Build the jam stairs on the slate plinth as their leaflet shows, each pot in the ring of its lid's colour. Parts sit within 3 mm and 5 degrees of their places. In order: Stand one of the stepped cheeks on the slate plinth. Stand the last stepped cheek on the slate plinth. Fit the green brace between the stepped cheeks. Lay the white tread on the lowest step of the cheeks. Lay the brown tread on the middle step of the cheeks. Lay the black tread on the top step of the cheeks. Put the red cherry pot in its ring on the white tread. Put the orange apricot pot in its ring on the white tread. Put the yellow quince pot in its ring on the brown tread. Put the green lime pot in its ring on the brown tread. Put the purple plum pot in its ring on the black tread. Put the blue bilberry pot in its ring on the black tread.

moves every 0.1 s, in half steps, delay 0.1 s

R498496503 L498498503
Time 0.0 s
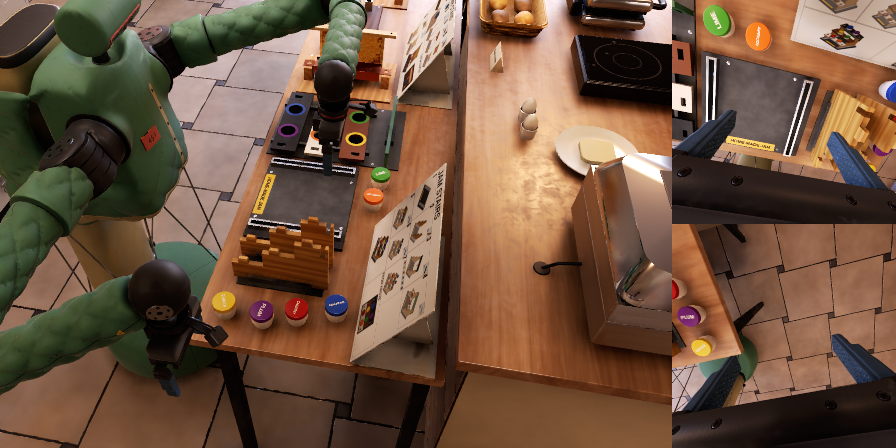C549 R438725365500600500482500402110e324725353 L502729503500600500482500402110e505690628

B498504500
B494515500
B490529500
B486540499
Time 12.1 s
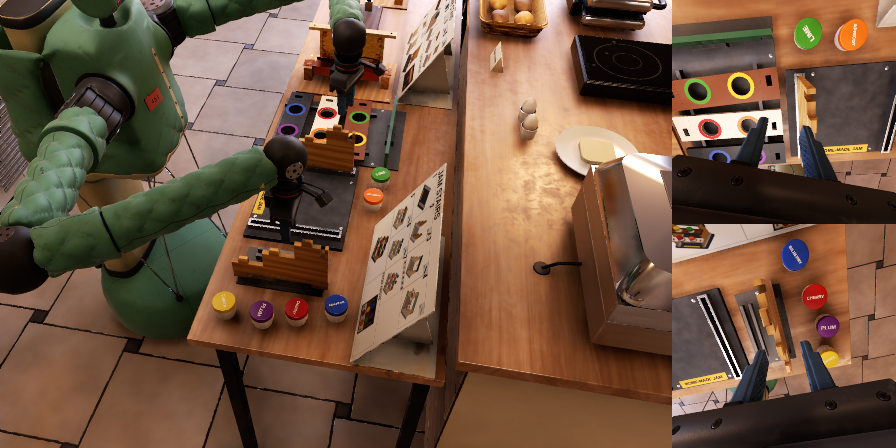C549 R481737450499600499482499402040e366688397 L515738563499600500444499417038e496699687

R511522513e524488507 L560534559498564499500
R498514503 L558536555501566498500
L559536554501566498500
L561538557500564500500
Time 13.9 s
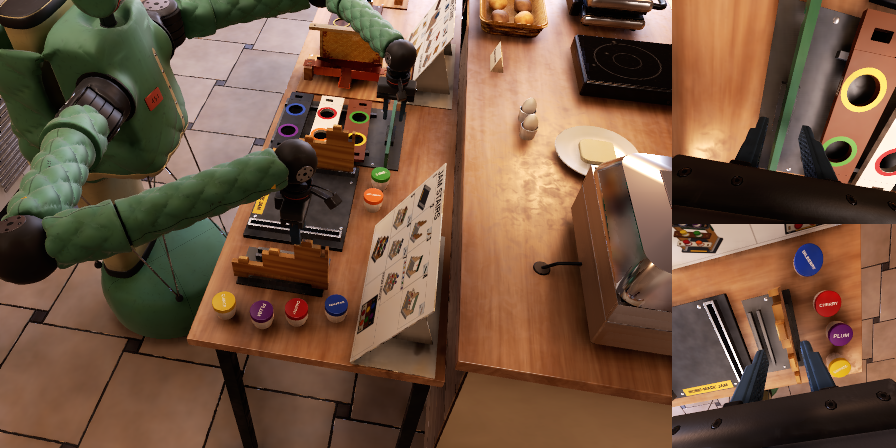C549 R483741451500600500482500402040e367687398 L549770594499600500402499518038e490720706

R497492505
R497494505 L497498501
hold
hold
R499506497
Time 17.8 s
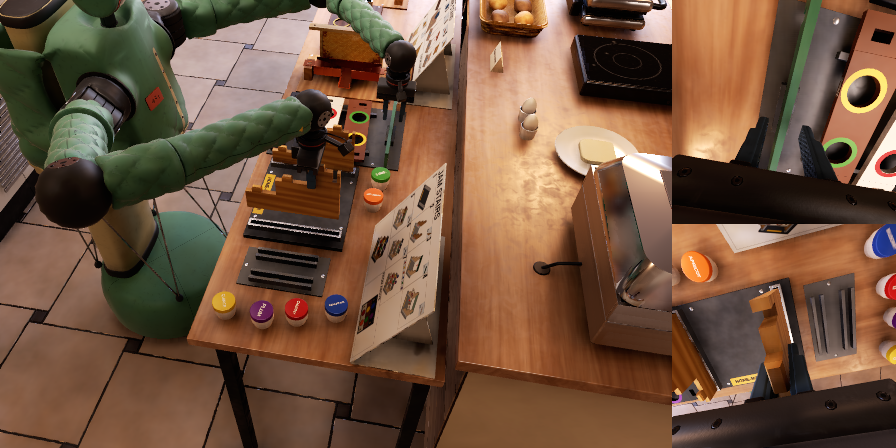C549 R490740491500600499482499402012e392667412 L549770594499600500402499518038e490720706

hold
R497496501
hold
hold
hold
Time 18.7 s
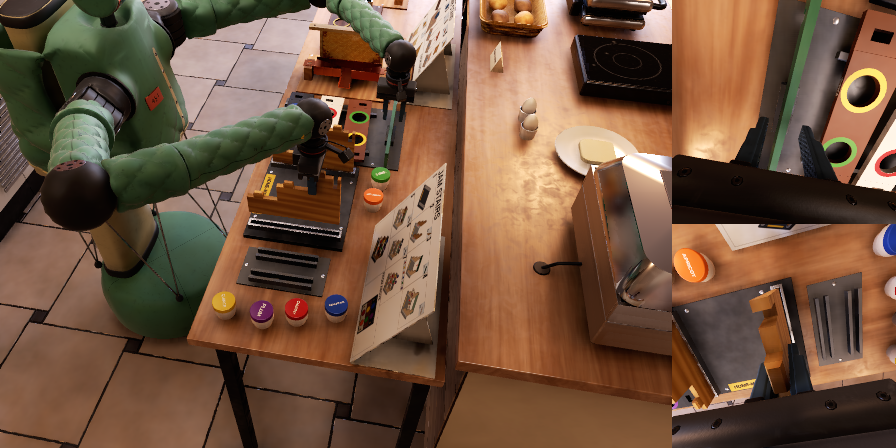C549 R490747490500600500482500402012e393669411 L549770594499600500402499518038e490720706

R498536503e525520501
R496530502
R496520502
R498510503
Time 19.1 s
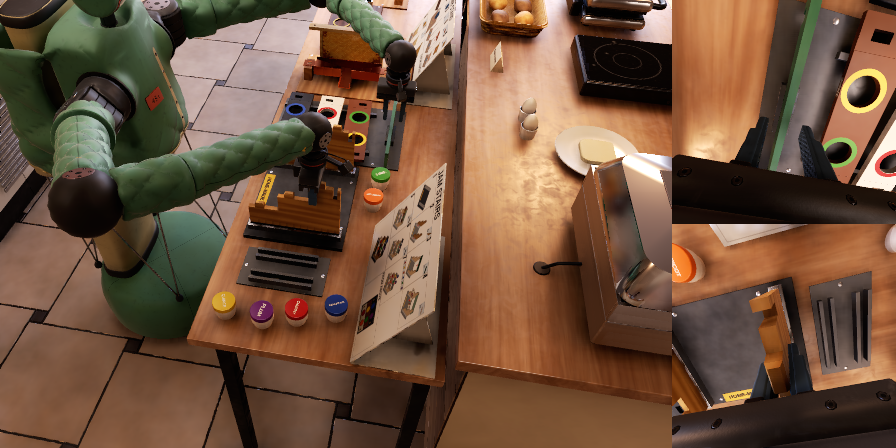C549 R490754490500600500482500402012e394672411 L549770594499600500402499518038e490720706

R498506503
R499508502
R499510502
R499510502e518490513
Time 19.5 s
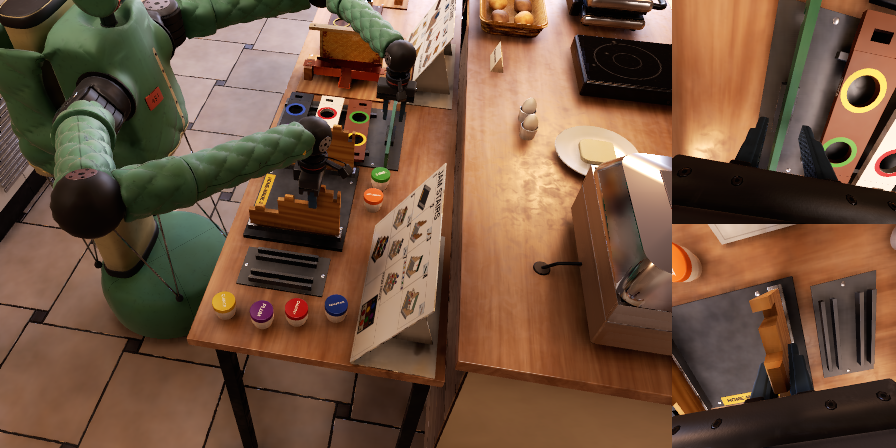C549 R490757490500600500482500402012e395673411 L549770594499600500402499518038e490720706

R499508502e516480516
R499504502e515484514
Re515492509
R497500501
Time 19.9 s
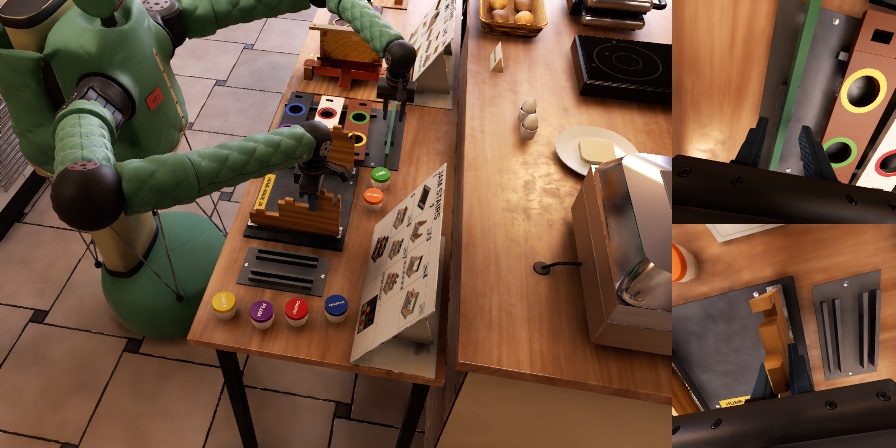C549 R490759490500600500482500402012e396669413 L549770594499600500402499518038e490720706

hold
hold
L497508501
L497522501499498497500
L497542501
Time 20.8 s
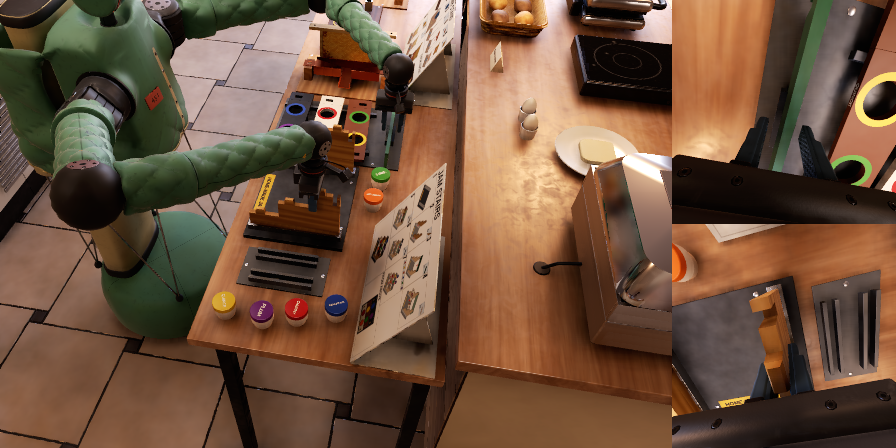C549 R490759490500600500482500402012e396668413 L549782594500600500402500517038e490725706

hold
L499492502
R499500502500500500522 L498498503500500500462
L499498502
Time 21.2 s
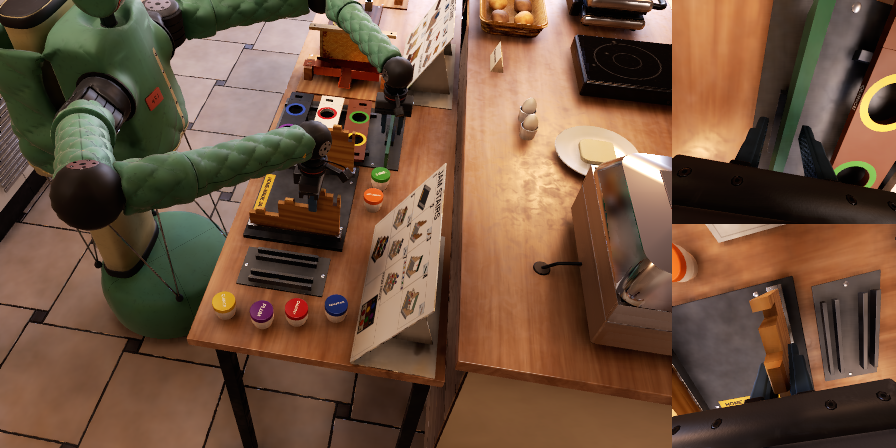C549 R490759490500600500482500402012e396669413 L549783594500600500402500517038e490726706

hold
hold
hold
hold
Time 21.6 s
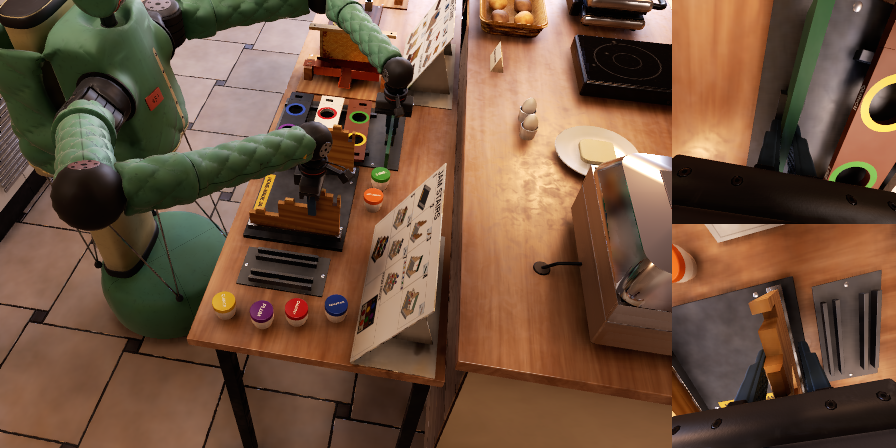C549 R490760490500600500482500402034e396669413 L549783594500600500402500517009e490726706

R496494502 L498494503
R498482503 L499484502
R499466502 L499470502
R497440501 L497454501
R496418502 L497440501
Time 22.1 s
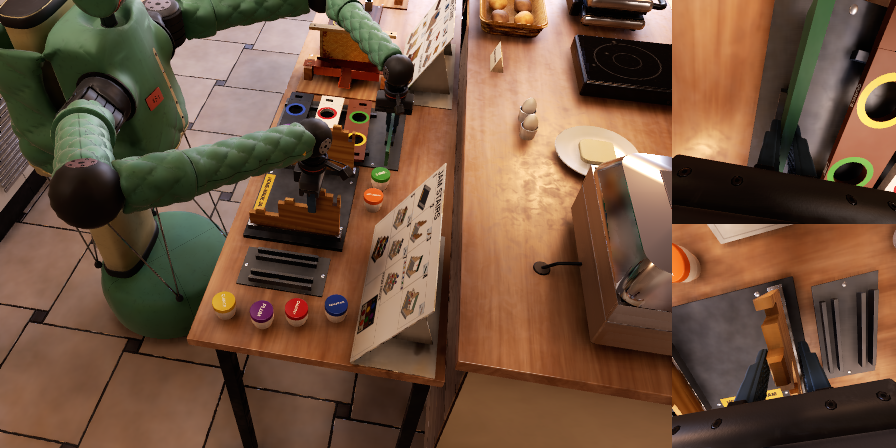C549 R490753490500600500482500402034e394666413 L549778594500600500402500517010e490723706

R497412501e495478509 L496426500
R497418493500500500540e493488503 L492416493
R494444471500500500540 L486418477
R491470448499500502538 L480420463e516466461
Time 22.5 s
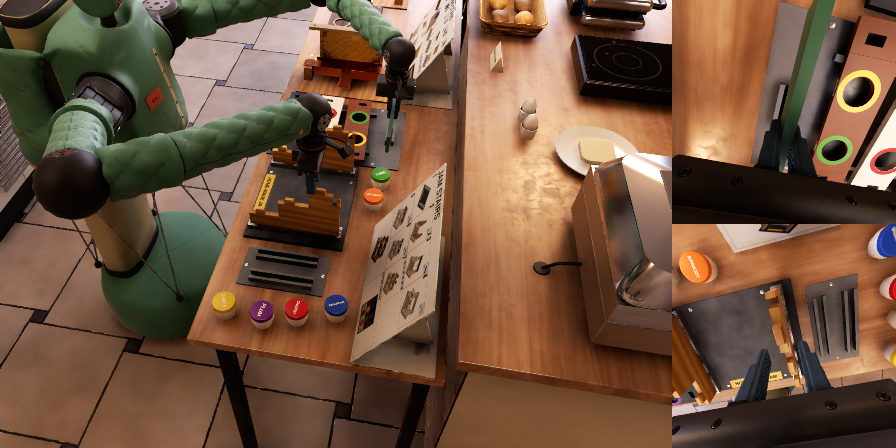C549 R490737488501600500482500402048e388663412 L548763592500600500402500517010e491716704

R487496427 L471428448e519466453
R487518413 L465432437e520470447
R486534406 L460440427e521476441
R484540409 L459446424e522480436
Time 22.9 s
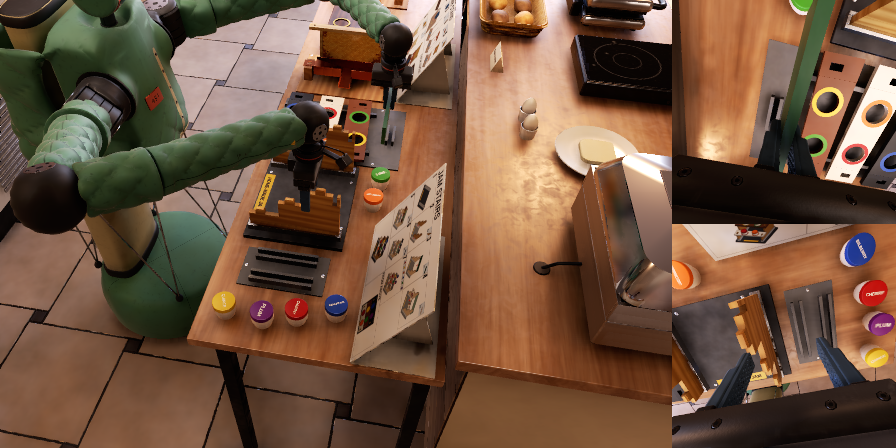C549 R487740468500600500482500402075e378672405 L540746577500600500402500517010e495708694

R485544412 L457454423e521484433
R485548412 L454456421e520480428
R485548412 L453460418e518478422
R487546413 L453462418
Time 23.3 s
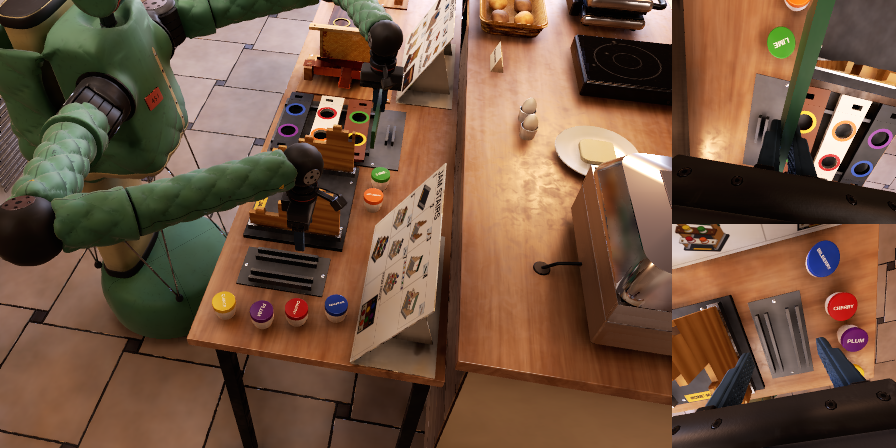C549 R485750451500600500482500402075e368683399 L532739562500600500402500517010e498702680

R487550413 L454462417
R486554417 L454466417
R488562435 L454466417e510482413
R492564451 L452466416e507478411
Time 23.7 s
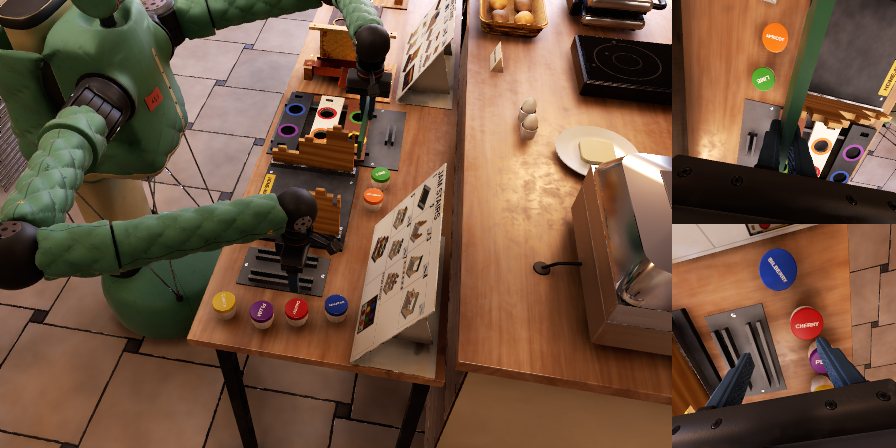C549 R482764430500600500482500402075e361692396 L521730540500600500402500517010e501697663

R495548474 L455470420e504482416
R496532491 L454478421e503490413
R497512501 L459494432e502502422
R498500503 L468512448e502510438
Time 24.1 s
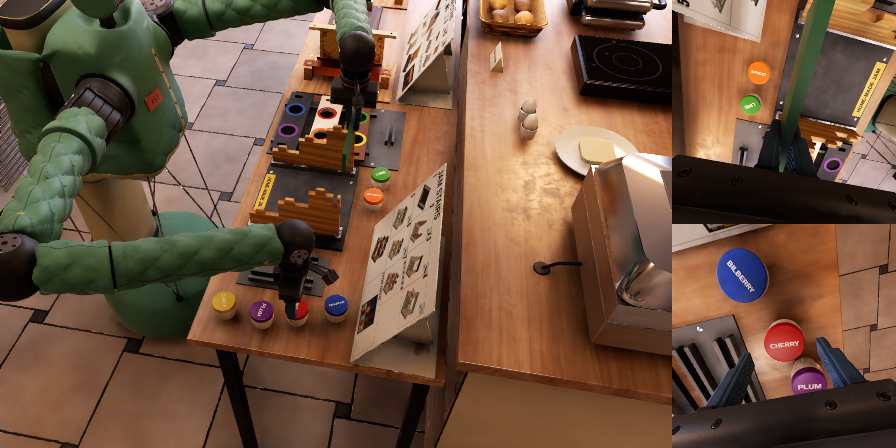C549 R481773426500600500482500402075e360695395 L512726524500600500402500517010e501693647

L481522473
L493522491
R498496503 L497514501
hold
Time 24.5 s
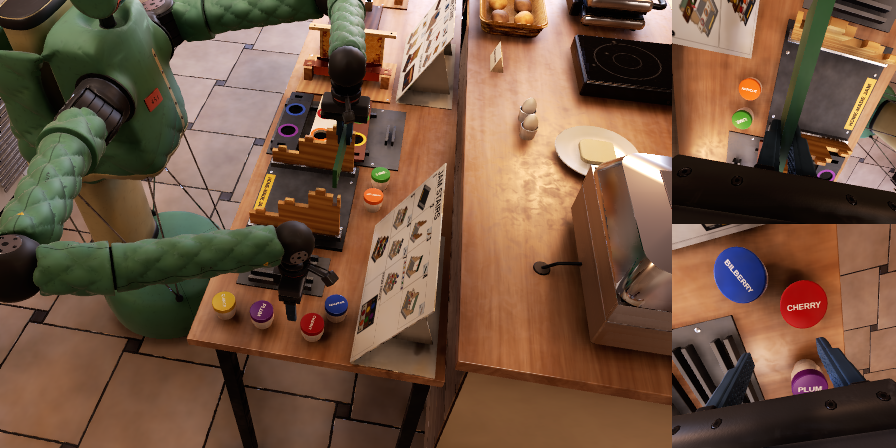C549 R482773426500600500482500402075e360695395 L509731518500600500402500517010e501696643

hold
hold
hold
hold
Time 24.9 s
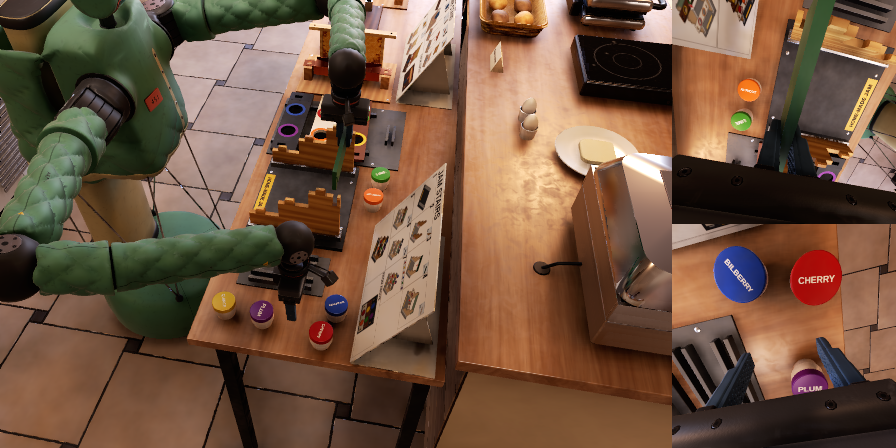C549 R481773426500600500482500402075e360695395 L509732518500600500402500517010e501696643

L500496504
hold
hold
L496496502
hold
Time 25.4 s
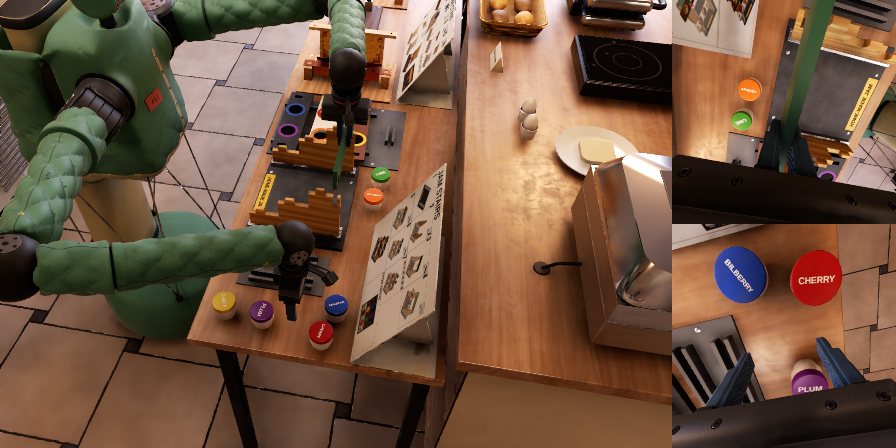C549 R481773426500600500482500402075e360695395 L509732519500600500402500517010e501696643

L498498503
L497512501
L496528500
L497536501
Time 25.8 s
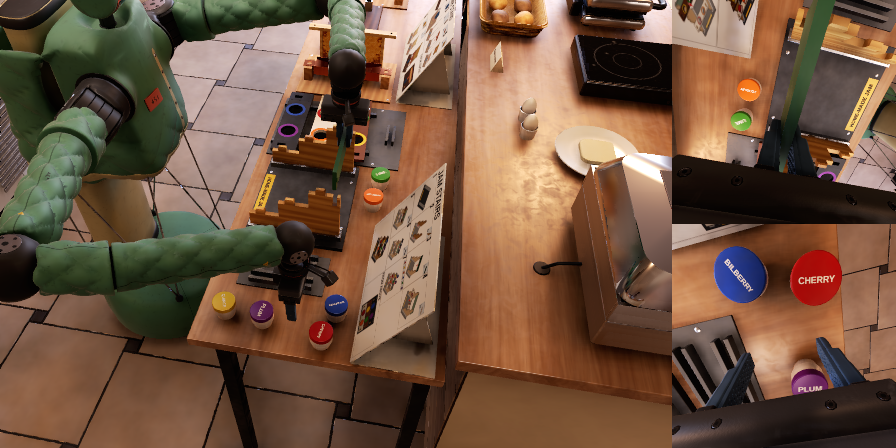C549 R481773426500600500482500402075e360695395 L509734518500600500402500517010e502698643

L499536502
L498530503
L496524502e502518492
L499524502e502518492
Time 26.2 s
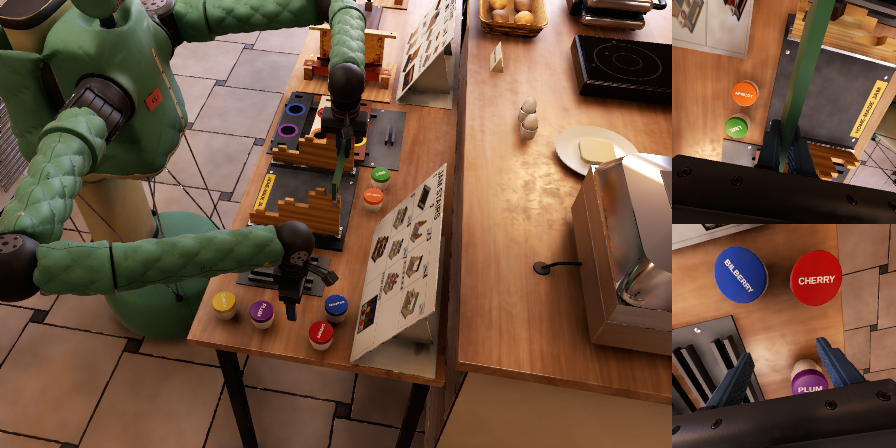C549 R482773426500600500482500402075e360695395 L509742518500600500402500517010e502702644

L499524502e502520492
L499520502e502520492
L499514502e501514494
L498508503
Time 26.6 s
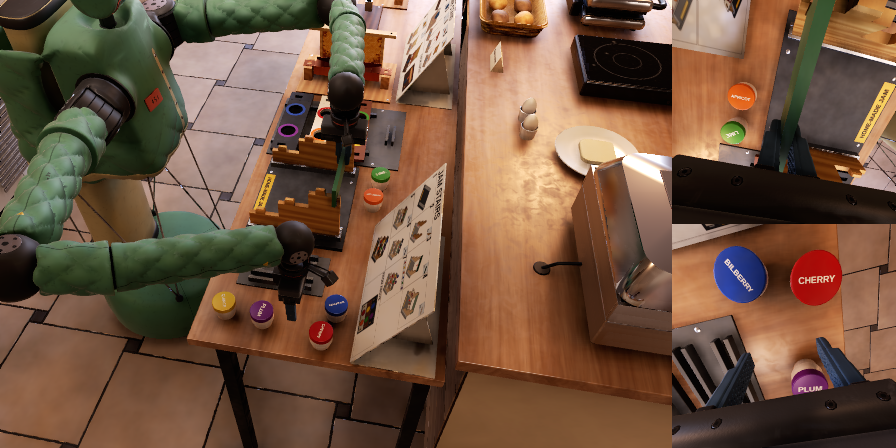C549 R481773426500600500482500402075e360695395 L509748518500600500402500517010e503704644

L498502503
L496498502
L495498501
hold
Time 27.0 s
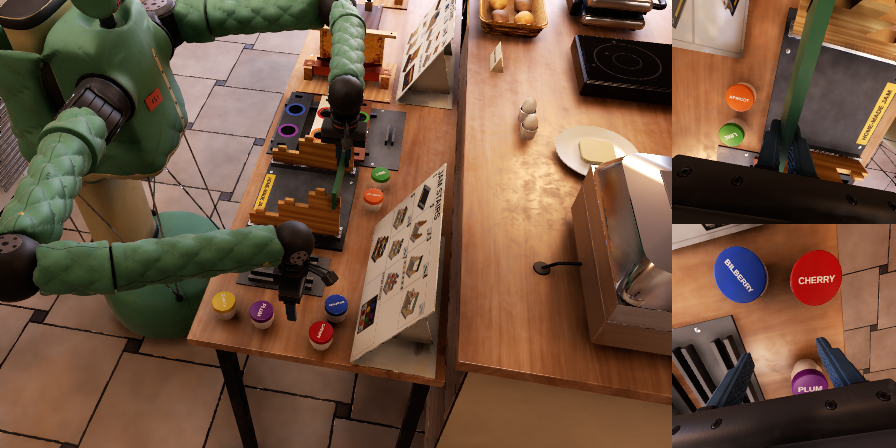C549 R481773426500600500482500402075e360695395 L509749518500600500402500518010e503705644

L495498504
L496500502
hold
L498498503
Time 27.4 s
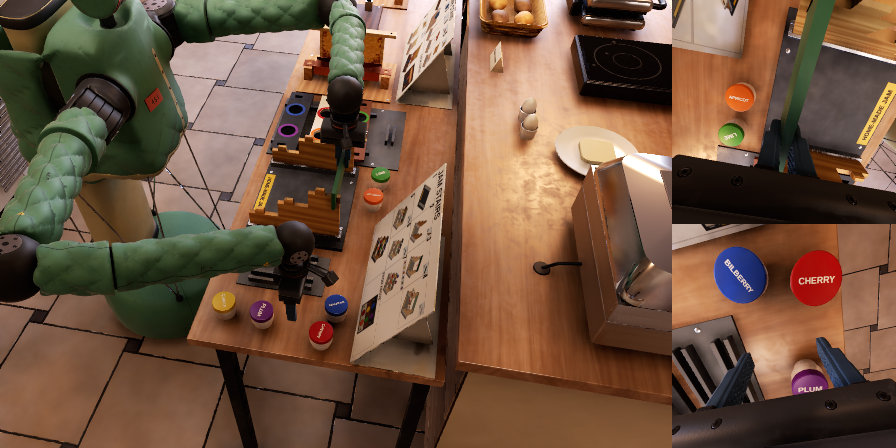C549 R481773426500600500482500402075e360695395 L509749518500600500402500518010e503705644

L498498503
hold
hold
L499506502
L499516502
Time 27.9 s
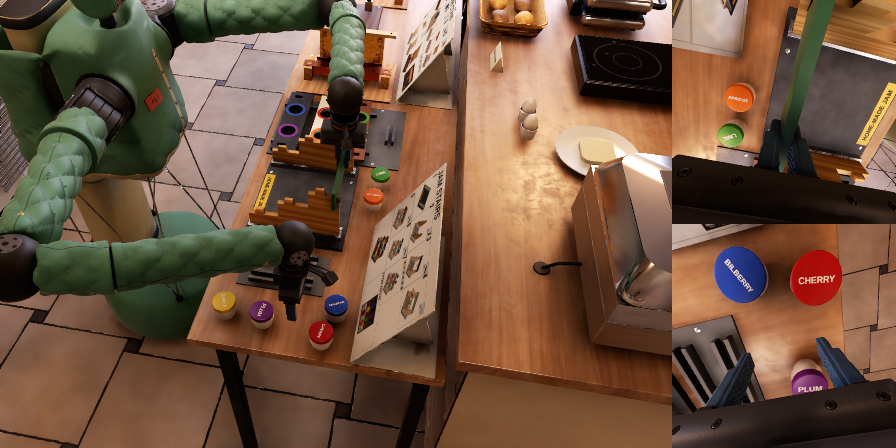C549 R481773426500600500482500402075e360695395 L509751518500600500402500517010e503705644

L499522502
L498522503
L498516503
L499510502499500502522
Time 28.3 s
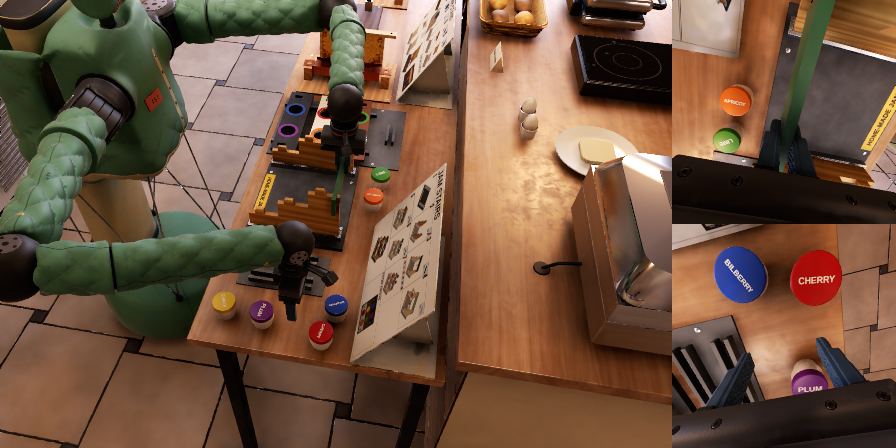C549 R481773426500600500482500402075e360695395 L509756518500600500402500517010e503708645

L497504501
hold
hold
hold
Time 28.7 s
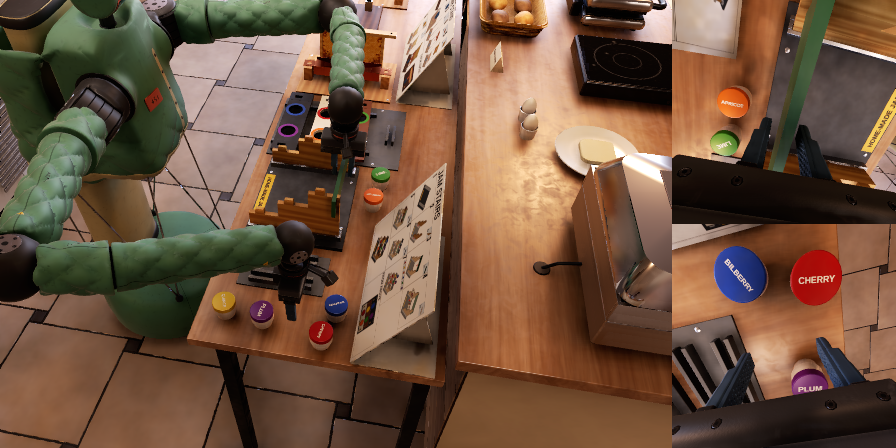C549 R481773426500600500482500402075e360695395 L509757518499600500402499517032e503709644

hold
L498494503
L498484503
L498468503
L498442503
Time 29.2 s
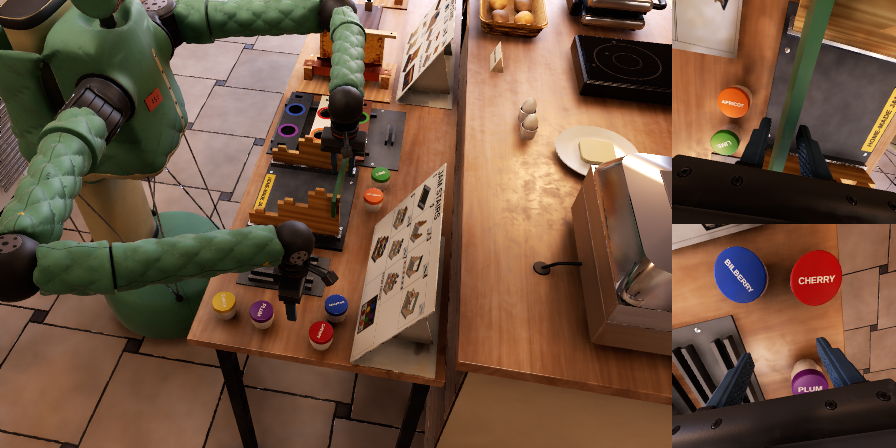C549 R481773426500600500482500402075e360695395 L509755518499600500402499517032e503708645

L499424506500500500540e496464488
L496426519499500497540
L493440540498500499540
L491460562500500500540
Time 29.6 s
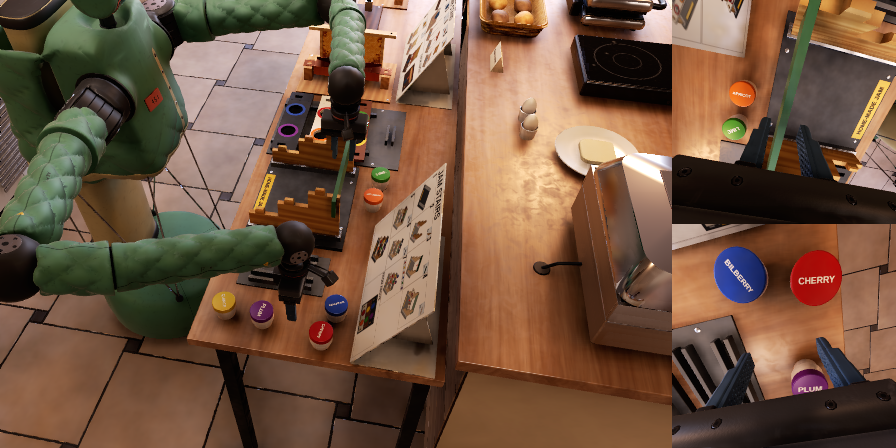C549 R481773426500600500482500402075e360695395 L508740521500600500402500517052e502700649

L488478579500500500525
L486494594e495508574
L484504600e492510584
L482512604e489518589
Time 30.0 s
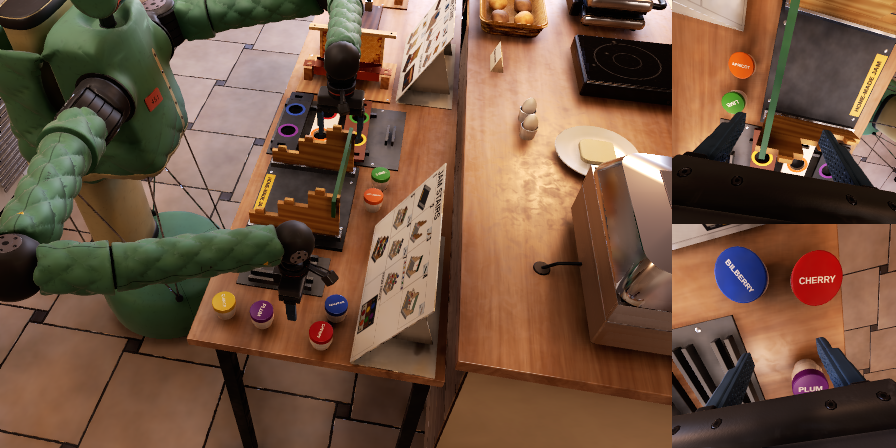C549 R482773426500600500482500402075e360695395 L506737539500600499402500517088e501700667

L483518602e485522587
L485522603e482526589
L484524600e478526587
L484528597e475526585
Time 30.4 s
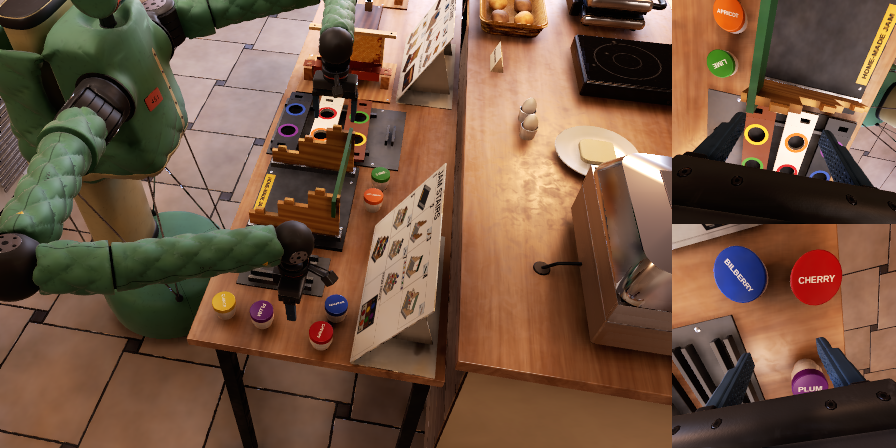C549 R481773426500600500482500402075e360695395 L502742564500600499402501517088e496704689

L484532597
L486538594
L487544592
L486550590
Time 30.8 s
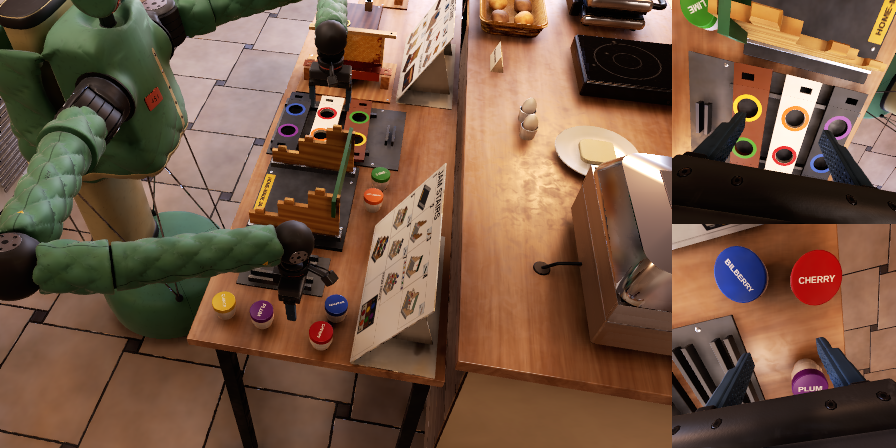C549 R481773426500600500482500402075e360695395 L500750582500600499402500517088e488711710

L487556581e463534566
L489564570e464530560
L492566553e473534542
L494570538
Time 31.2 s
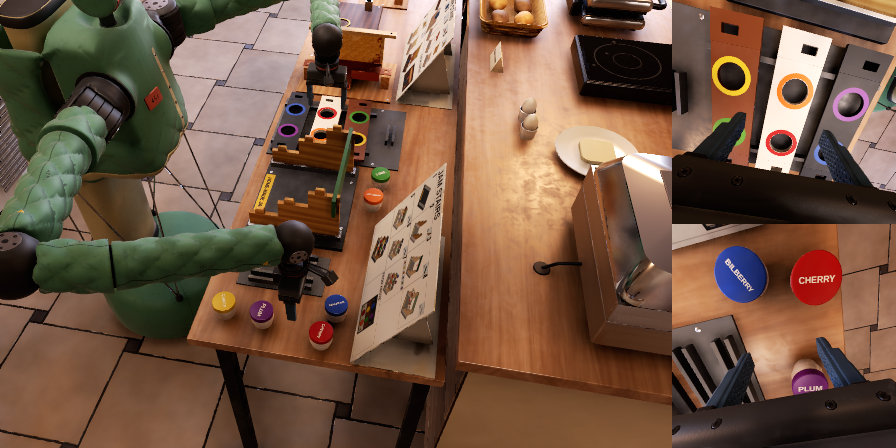C549 R481773426500600500482500402075e360695395 L497765600500600499402500517088e479718725

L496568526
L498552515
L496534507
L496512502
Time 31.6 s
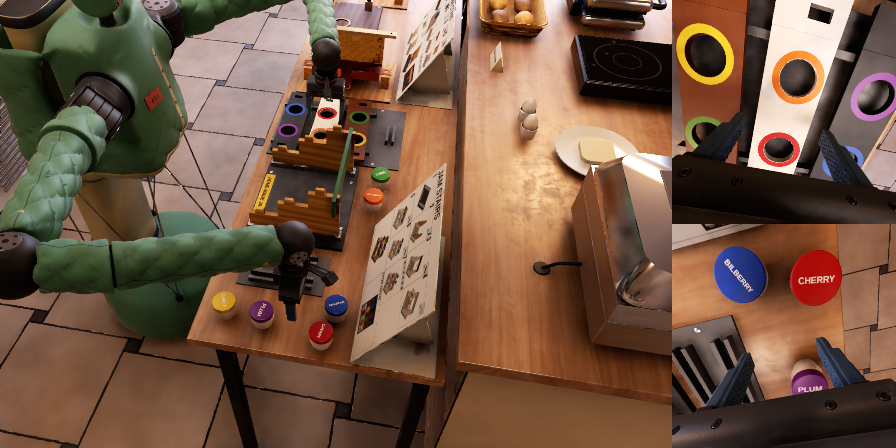C549 R481773426500600500482500402075e360695395 L497777603500600499402500517088e477724728

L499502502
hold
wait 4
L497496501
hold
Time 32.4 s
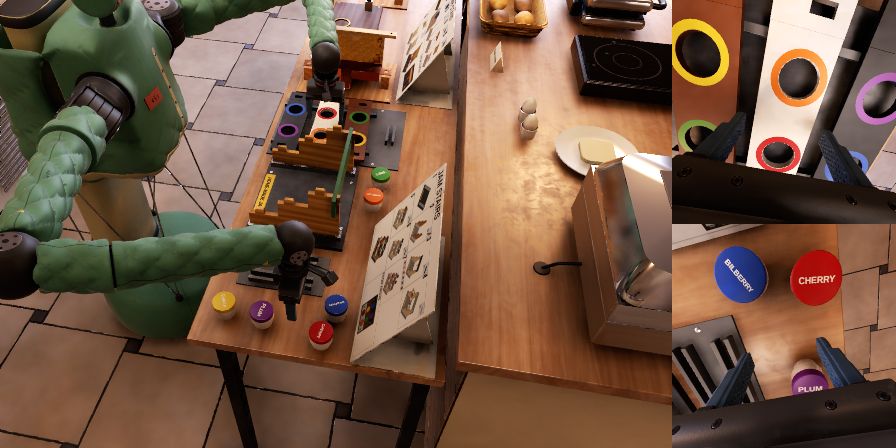C549 R481773426500600500482500402075e360695395 L497778603500600500402500517088e477725728

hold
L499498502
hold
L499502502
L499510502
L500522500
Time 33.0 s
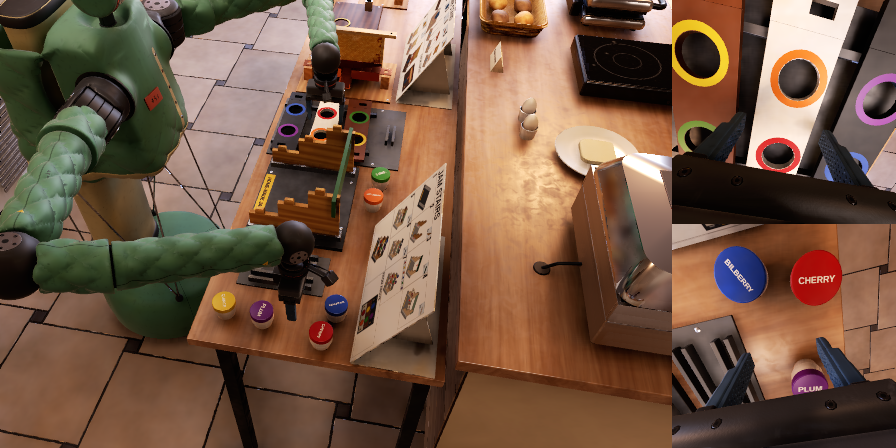C549 R481773426500600500482500402075e360695395 L497779603500600500402500517088e477725728

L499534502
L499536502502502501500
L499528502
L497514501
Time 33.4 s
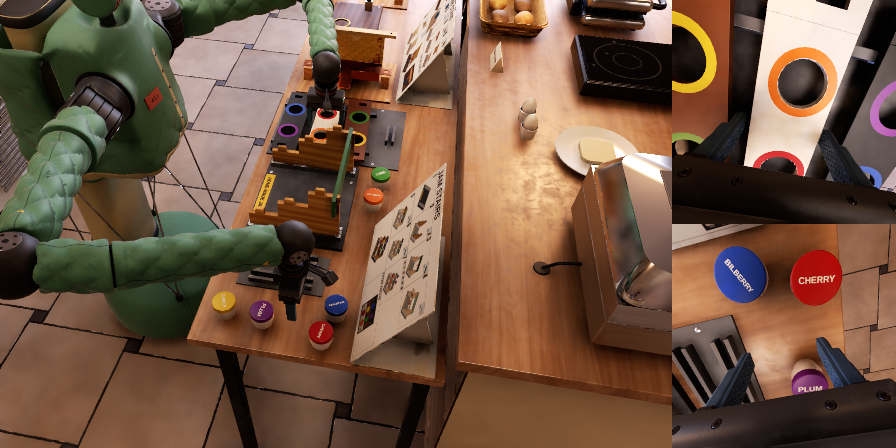C549 R482773426500600500482500402075e360695395 L497787603499600501402499518088e477729727

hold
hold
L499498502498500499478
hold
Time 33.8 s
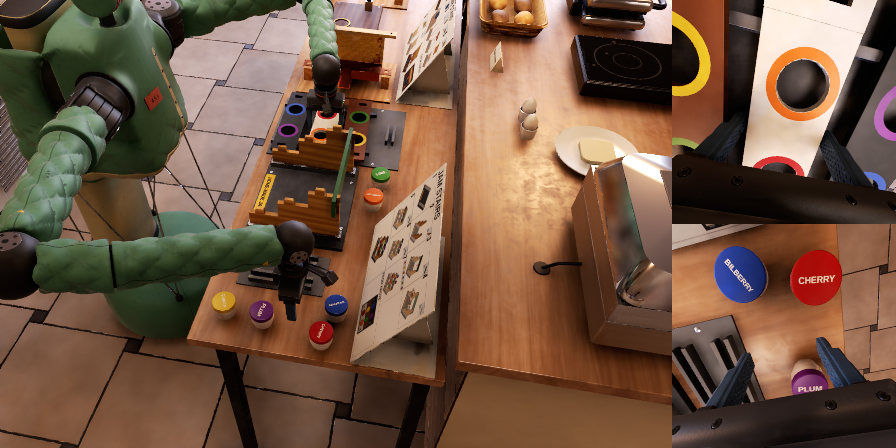C549 R481773426500600500482500402075e360695395 L497787603500600500402500518088e477729727

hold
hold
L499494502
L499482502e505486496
